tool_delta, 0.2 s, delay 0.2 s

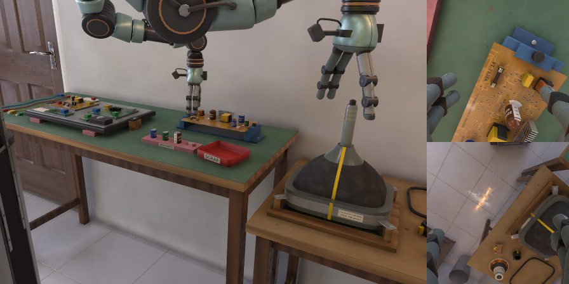R 243 138 604, 0 100 0, -17 0 99, 126, tips 0 -75 146, 12 74 147, -12 74 147. L -61 312 1212, 0 100 0, 13 0 99, 98, tips 0 60 146, 12 -57 147, -12 -54 147. Base. Camera 408, 1 35 94, 100 -2 0

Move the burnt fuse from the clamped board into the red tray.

R500500500500500500500 L500500500501500511487t500494500i500507500m500508500 B500500500
